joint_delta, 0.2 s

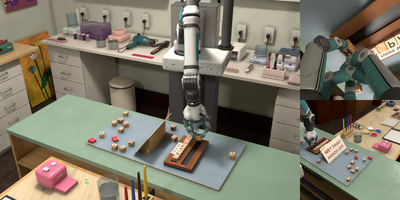R joints -18 36 113 14 29 101, 521 182 73, 1 12 -99, -10 -99 -12, 18, tips 0 -25 147, -14 4 119, 7 11 148, -7 11 148, 20 7 92. Torso joints 723. Base. Camera 1795 496 927, -82 -34 -46, -37 93 -4

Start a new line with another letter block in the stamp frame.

R501511497506497494485t500508497i497501496m498496498r502496498l500500501 B500500500
